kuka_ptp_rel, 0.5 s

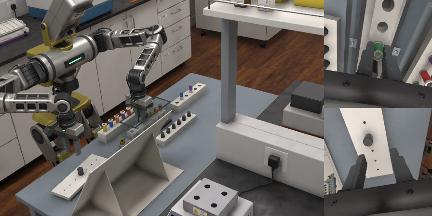R joints 119 68 -121 115 -82 83 -54, 385 -306 126, 0 0 -100, -99 -15 0, 40. L joints 101 21 -108 98 -81 75 -16, 425 47 85, 0 0 -100, -100 0 0, 15. Torso joints 413. Base. Camera 1506 -1112 1071, -55 66 -51, 79 60 -7

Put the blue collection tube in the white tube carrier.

R: PTP_REL {A1 0.09, A2 0.04, A3 0.04, A4 0.05, A5 0.05, A6 0.10, A7 0.01}
L: PTP_REL {A1 1.23, A2 0.15, A3 -0.64, A4 0.35, A5 1.05, A6 -0.33, A7 -0.18}
L: GRIP(25.7)
